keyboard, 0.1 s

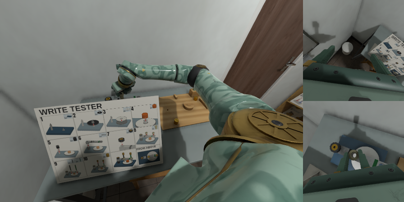R -180 352 481, -41 82 40, 69 -1 72, 29. L -464 92 -158, -39 73 56, 78 -5 62, 110. Base. Head -43 41. Camera 501, 0 65 76, 100 0 0

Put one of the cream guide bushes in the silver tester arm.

R> f3 x29
